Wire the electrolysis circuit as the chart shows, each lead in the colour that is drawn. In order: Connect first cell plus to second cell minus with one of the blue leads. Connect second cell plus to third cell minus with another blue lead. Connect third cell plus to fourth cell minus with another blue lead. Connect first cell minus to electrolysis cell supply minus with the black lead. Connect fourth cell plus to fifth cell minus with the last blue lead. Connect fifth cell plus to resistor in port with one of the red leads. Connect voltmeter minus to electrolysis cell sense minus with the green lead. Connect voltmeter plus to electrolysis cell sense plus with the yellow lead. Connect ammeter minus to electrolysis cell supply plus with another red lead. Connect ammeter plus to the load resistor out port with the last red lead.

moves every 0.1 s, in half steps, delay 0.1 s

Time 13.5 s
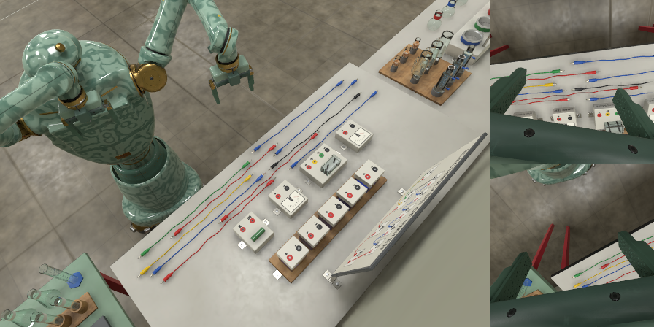C559 R365691401500600500592500539110e307643359 L469699435500600500592500539110e434637499

hold
B500502501
B501507503
R501500502 L501500502 B502513506
B503520509
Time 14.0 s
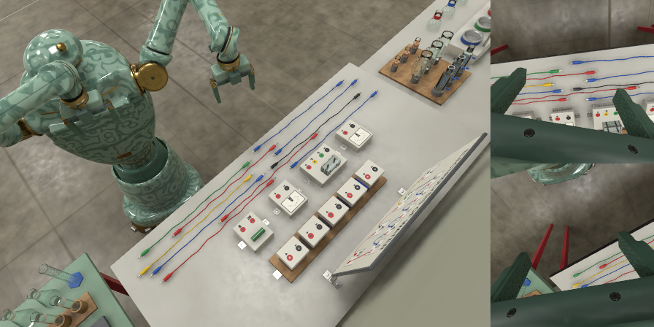C559 R367691401500600500592500539110e308643359 L471699437501600500592499540110e435637500

B504527512
B505533514
B506538517
B507543519
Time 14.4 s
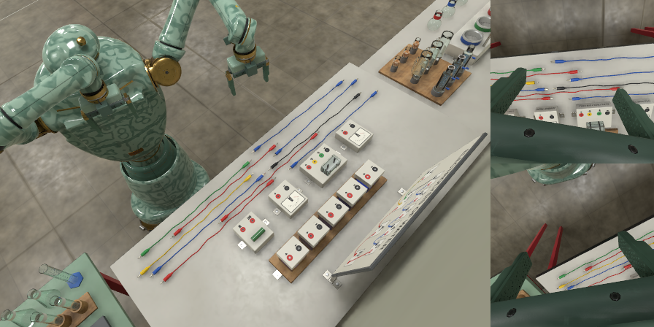C559 R381691406500600500590500543110e323644361 L484699445500600501590499543110e445637506

B507548521
B507552523
B508555525
B508558526
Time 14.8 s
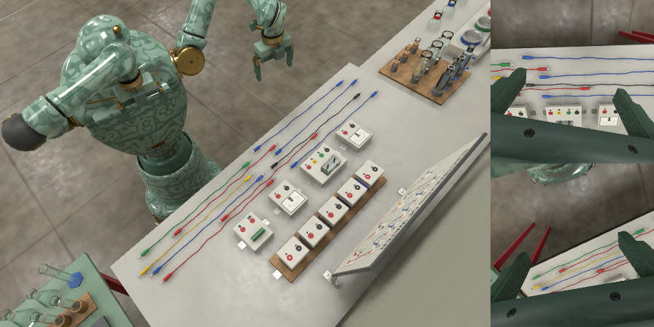C559 R406691415499600500587500548110e349644366 L506699461500600501587500549110e462637519

B508559526
B509560526
B509561527
B508560527
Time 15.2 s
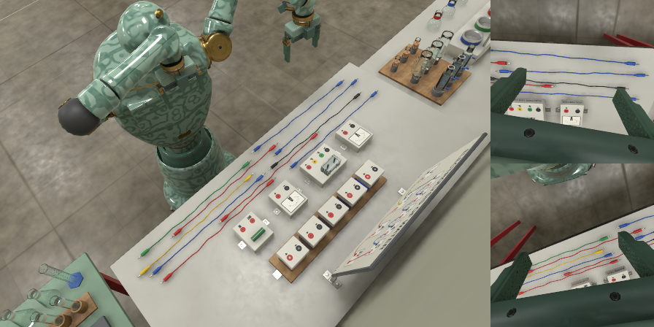C559 R435691429499600500583500555110e382644375 L531699482500600500583500556110e482637536

B508558526
B508556525
B508554524
B507550522
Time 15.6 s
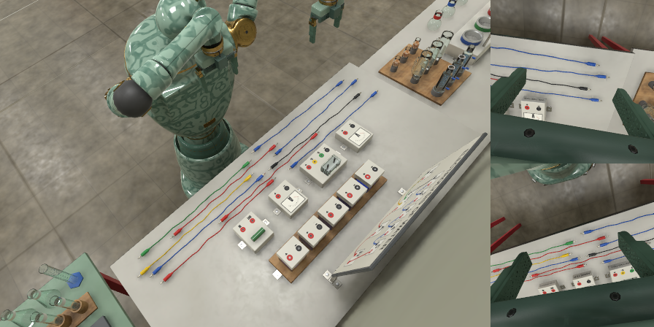C559 R462691444499600500579500562110e414643386 L553699505500600500578500562110e501637555

B507546520
B506541518
B505536516
B504529513
